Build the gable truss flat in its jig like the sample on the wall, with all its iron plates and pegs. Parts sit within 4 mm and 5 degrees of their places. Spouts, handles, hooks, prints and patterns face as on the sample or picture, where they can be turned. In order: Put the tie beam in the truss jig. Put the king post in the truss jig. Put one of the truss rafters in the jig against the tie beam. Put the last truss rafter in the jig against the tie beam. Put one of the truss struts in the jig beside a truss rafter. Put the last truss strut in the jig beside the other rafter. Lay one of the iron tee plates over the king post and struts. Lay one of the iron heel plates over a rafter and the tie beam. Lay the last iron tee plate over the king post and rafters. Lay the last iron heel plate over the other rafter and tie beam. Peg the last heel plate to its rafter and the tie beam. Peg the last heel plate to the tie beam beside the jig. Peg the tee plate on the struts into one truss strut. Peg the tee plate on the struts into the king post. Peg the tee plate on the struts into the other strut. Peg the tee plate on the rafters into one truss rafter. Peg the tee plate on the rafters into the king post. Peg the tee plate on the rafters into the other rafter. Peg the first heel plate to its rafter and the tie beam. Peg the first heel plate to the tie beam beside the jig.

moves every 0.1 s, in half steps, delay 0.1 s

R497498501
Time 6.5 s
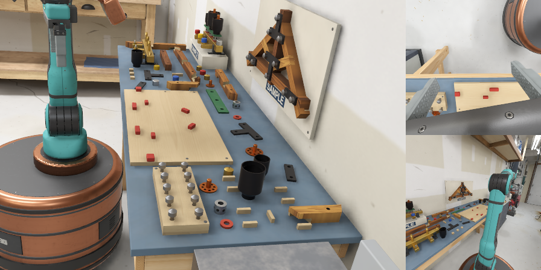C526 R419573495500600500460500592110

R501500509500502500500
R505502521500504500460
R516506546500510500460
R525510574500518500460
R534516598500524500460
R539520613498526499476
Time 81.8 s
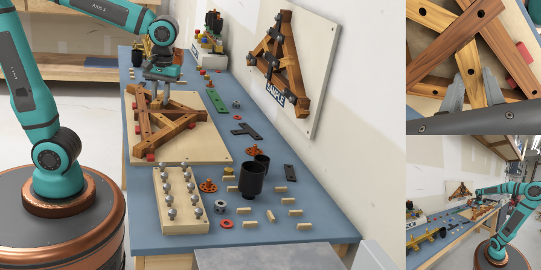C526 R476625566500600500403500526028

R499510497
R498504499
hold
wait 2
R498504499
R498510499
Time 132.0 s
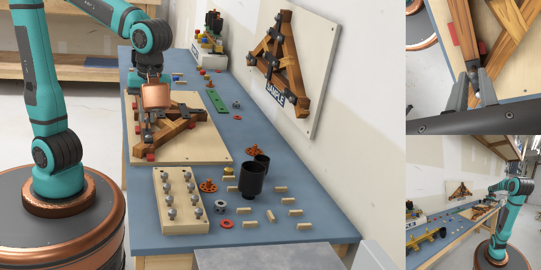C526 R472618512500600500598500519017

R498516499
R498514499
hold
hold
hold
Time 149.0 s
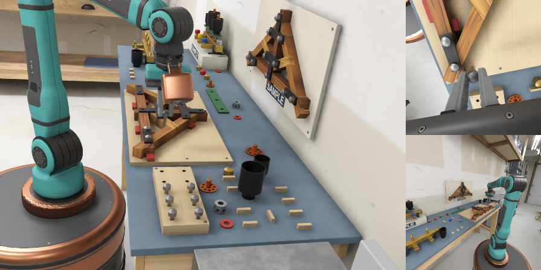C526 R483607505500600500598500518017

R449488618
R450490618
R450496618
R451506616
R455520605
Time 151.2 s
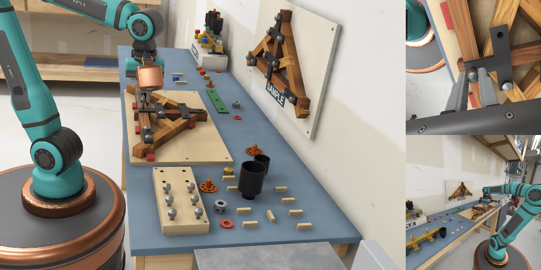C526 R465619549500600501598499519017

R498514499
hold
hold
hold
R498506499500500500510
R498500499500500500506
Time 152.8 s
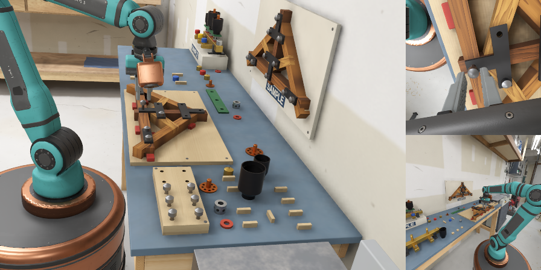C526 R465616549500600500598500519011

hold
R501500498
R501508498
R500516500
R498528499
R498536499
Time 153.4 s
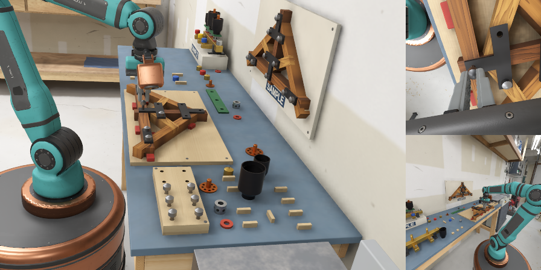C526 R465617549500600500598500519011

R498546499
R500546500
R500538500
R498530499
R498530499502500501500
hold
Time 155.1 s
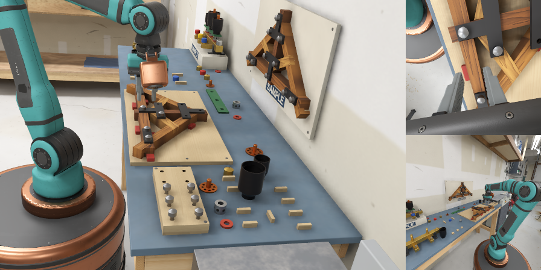C526 R470610529500600501598500519031

R528502370
R528502372
R529502373
R529502373
R529502373
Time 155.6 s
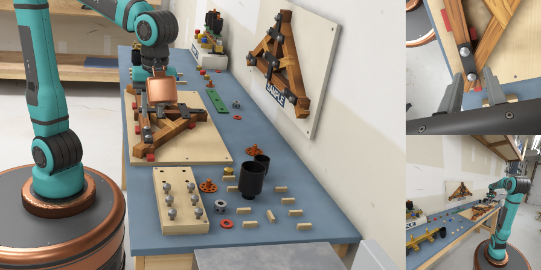C526 R477610501500600501598500519031

R528502372
R528502372
R529504373
R529506374
R528510376
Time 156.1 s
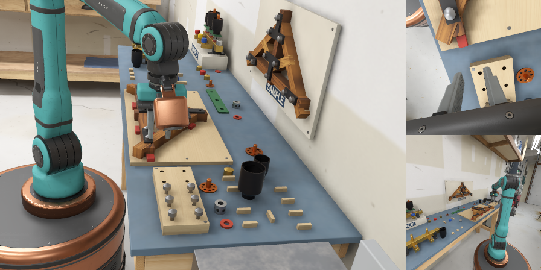C526 R484611472500600501598500519031

R527522380
R524534390
R518550417
R512558447
R504554476
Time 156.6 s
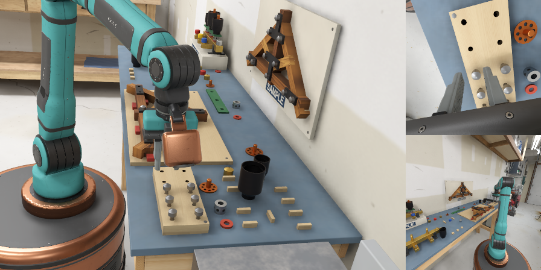C526 R490619448500600501598500519031

R501540492
R498522499
R497508501
hold
hold
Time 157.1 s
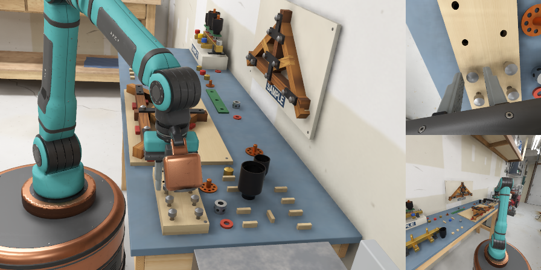C526 R491626446500600501598500519031

R497498501
hold
hold
R497496501500500500470
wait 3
R497492501
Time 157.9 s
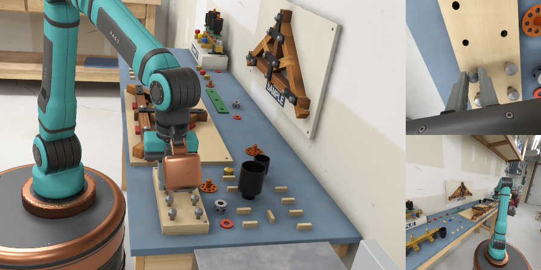C526 R491626446500600501598500519017

R497480501
R499460504
R497440509
R494430530
R490430558
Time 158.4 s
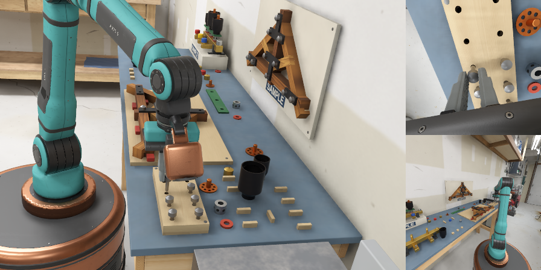C526 R490619447500600501598500519017

R488442589
R485458609
R484472619
R482482625
R482488625
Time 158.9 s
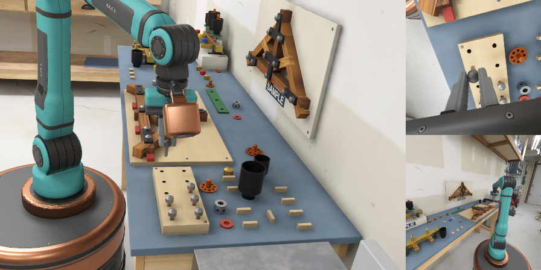C526 R488609468500600500598500519017

R482490625
R482490625
R482490625
R482490625
R484490626
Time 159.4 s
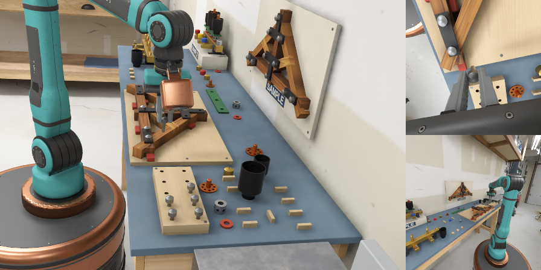C526 R484607496500600500598500519017

R484490626
R484490626
R482492625
R482492625
R482492625
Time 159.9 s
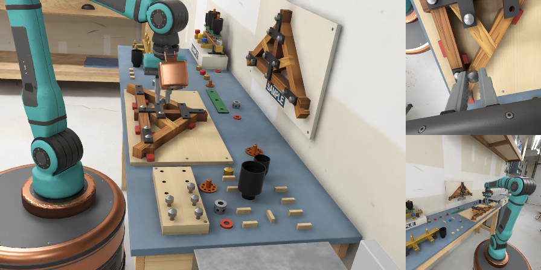C526 R480606524500600500598500519017

R484492626
R485498624
R485508624
R485522611
R488538589
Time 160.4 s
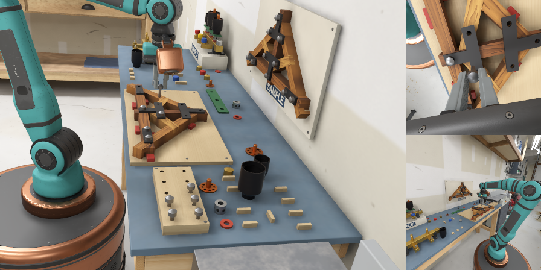C526 R476606555500600499598500519017

R492546559
R498544531
R500530513
R499516502
hold
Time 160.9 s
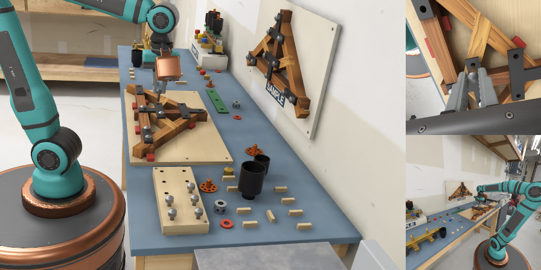C526 R476615563500600501598500519017

hold
hold
R498500499501500498500
R500504500501500496500
R498510499
R498514499
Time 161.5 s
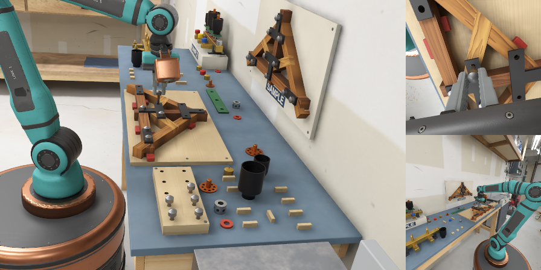C526 R476616563501600501598499519017

R498518499
R498518499
R498518499
R498514499
hold
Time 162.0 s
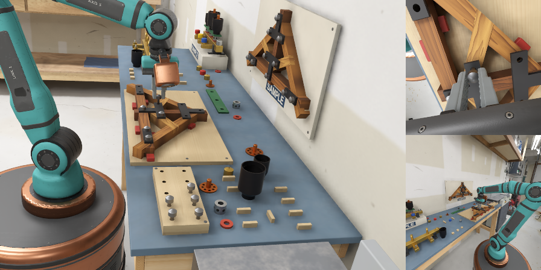C526 R475619563502600501598498519017

R500510500
hold
hold
R500506500500500500510
R500500500500500500506
R500494500
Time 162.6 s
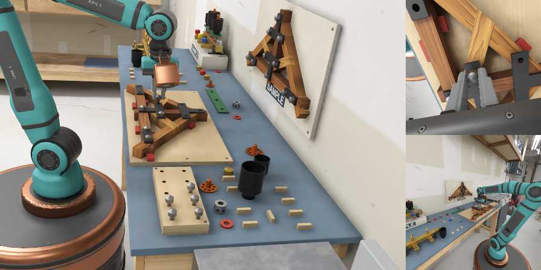C526 R475620563501600501598499519025

R498480499
R498476499499500502500
R498476499
hold
R498492499
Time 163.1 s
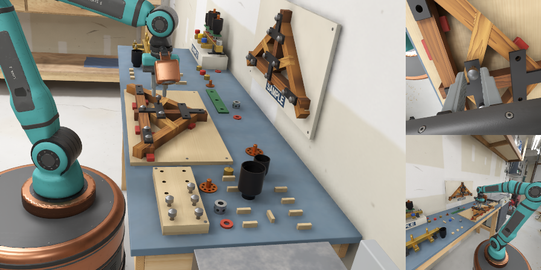C526 R476617563500600501598500519023

hold
R498498499500500500488
hold
hold
hold
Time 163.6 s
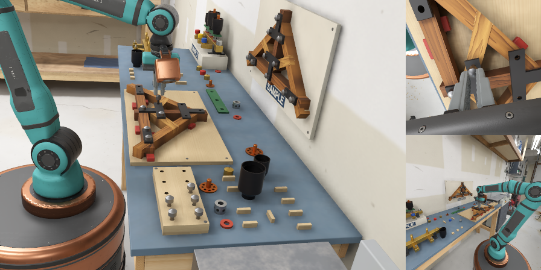C526 R476616563500600500598500519011

R498502499
R498510499
R498522499
R500532500
R498542499
R498548499
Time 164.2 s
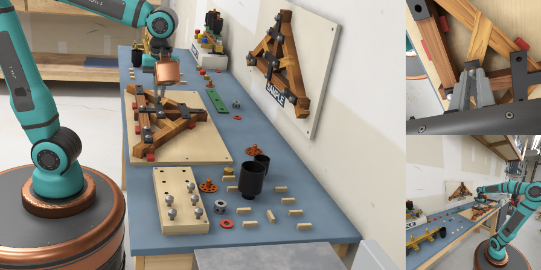C526 R476619563500600500598500519011

R498542499
R498532499
R498530499
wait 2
R498518499
R498504499
R500478494
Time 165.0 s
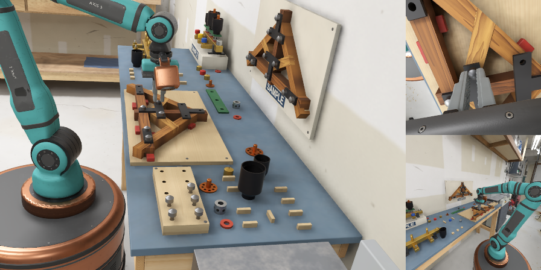C526 R476621563501600500598499519012

R501450484
R509436455
R516440423500500500520
R523460396
R526478382
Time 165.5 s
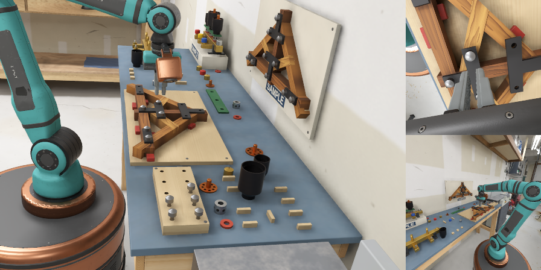C526 R478611553500600501598500519025

R529492374
R529498373
R530500371
R528502372
R528502372
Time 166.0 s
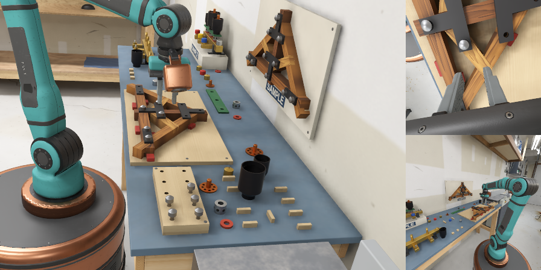C526 R484610529500600501598500519031

R528502372
R529500373
R529502373
R529502373
R528502372
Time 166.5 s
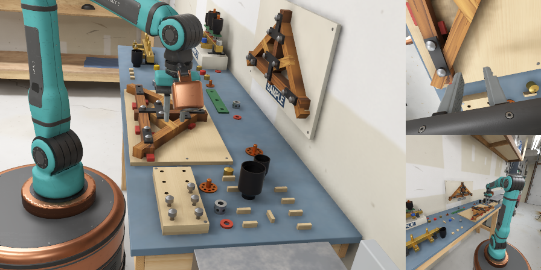C526 R492611497500600501598500519031

R528502372
R529502374
R529504374
R528508376
R527522380
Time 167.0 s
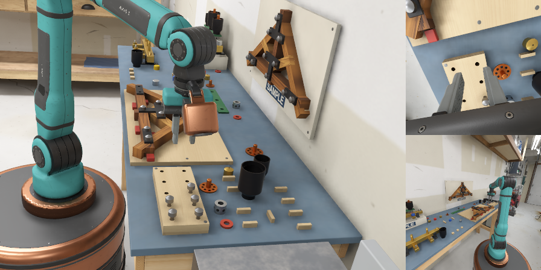C526 R499612468500600501598500519031

R525536390
R518550417498500499500
R510558446
R503552478
R500542494
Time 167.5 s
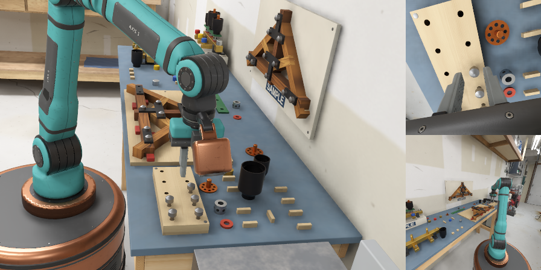C526 R504622449500600501598500519031

R497522501
hold
hold
hold
hold
R498498499500500500470
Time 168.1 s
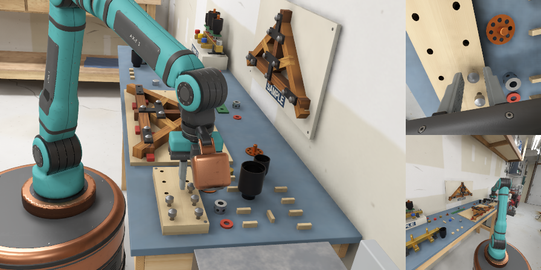C526 R504626448500600500598500519031

hold
hold
hold
R497496501
R497486501
R499470504
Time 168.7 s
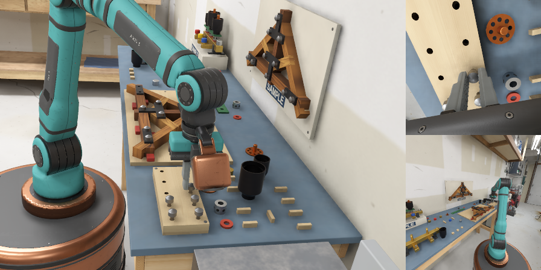C526 R504626448500600500598500519017

R497448508
R498432518
R495428545
R495434576
R492448603
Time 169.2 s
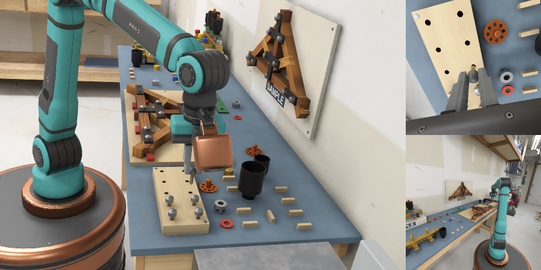C526 R504614453500600500598500519017

R491464618
R491478624
R493484625
R492488626
R492490626
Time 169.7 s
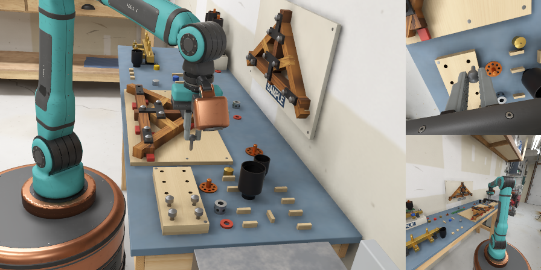C526 R502608477500600500598500519017

R492490626
R490488626
R490488626
R491488628
R491490628
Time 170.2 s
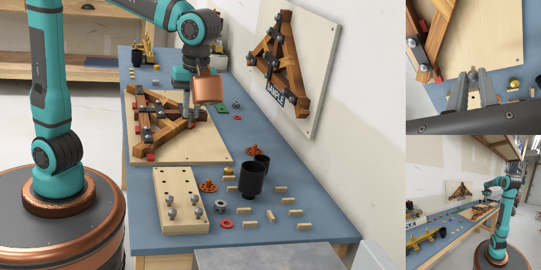C526 R501606508500600500598500519017

R491494628
R492502626
R494512621
R494530604
R494544578
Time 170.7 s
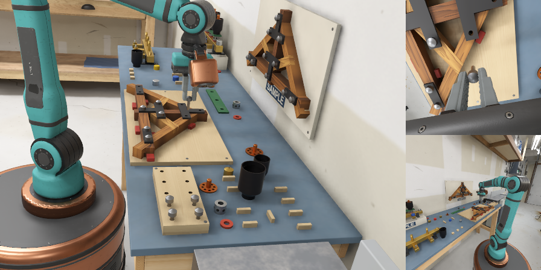C526 R499607536500600500598500519017

R494546547
R499538521
R500522506
hold
R498500499
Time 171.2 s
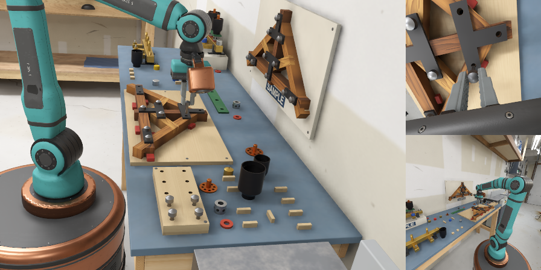C526 R499615544500600500598500519017

hold
hold
R498500499
R498504499
R497508501
R497514501
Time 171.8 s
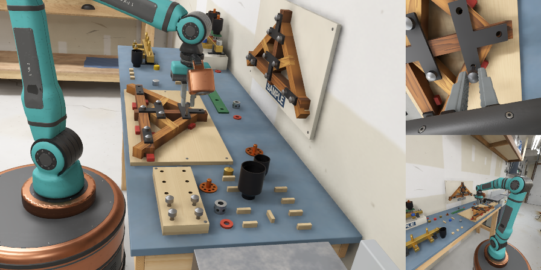C526 R499616544500600500598500519017

R497516501
R498518499
R498516499
R498514499
R500514500
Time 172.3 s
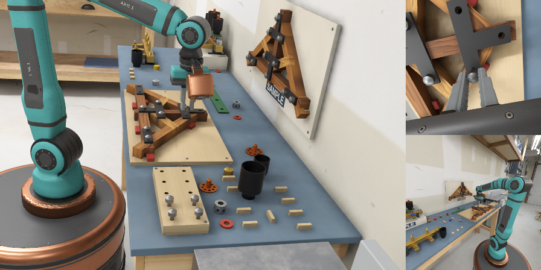C526 R499619544500600500598500519017

hold
hold
hold
R497504501501500498510
R497500501501500498506
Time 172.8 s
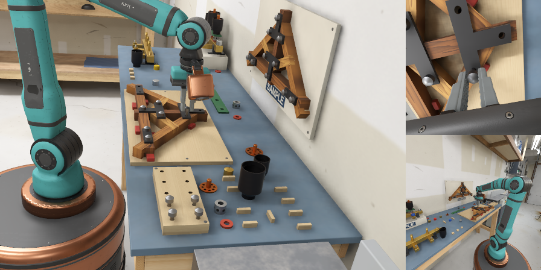C526 R499620544500600500598500519022

R498492499
R498480499
R498476499
R497476501
hold
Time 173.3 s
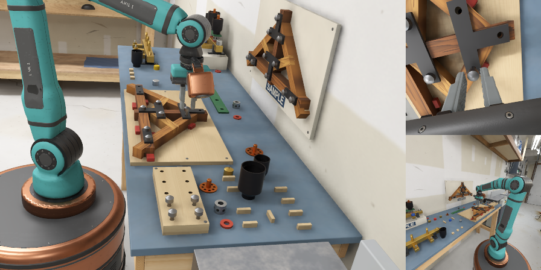C526 R499617544500600500598500519023

R498490499
hold
R498498499500500500488
hold
hold
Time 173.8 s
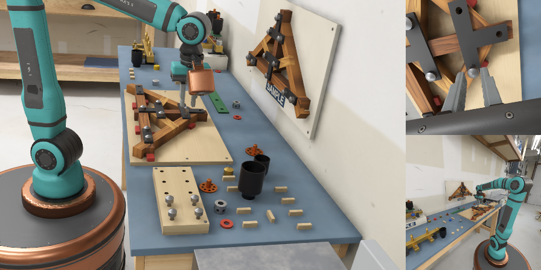C526 R499616544500600500598500519011

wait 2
R497506501
R497516501
R498526499
R498536499
R500546500
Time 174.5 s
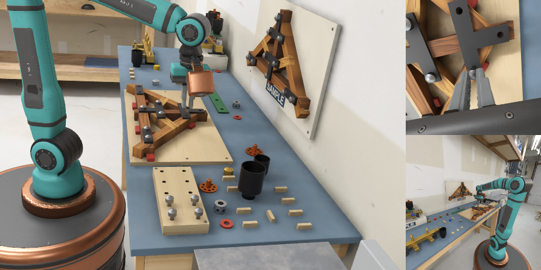C526 R499617544500600500598500519011

R500548500
R498540499
R498530499
hold
hold
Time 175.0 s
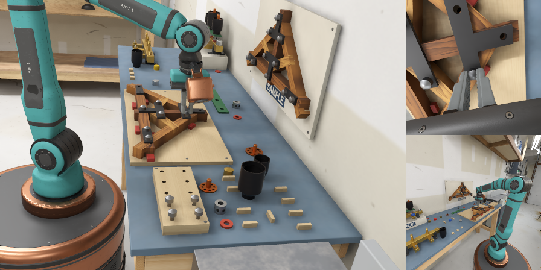C526 R499621544501600500598499519012

R498518499
R498502499
R498476493
R500450481
R500436451
R502440420500500500520
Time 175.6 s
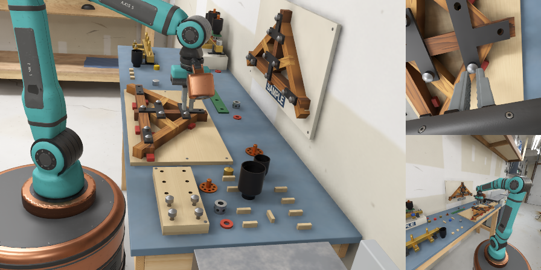C526 R499615541500600500598500519011

R504460391
R507476377
R507490371
R505498369
R505502369
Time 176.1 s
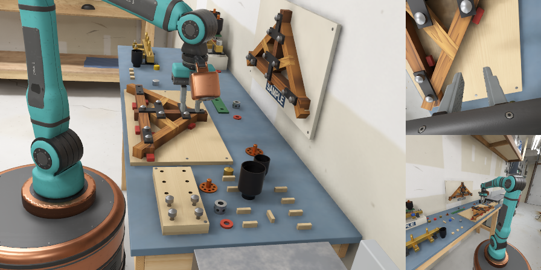C526 R501610514500600501598500519031

R505502369
R505502369
R505502369
R505502369
R505502369
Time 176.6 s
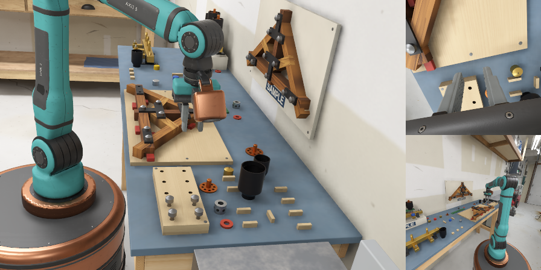C526 R503611485500600501598500519031

R505502369
R507502369
R507504371
R507508371
R505520375
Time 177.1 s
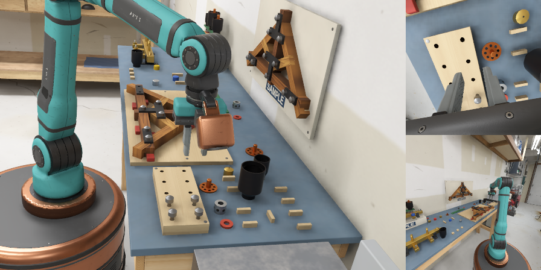C526 R505612458500600501598500519031

R504534385
R503550412
R502560446
R500554477
R498542493
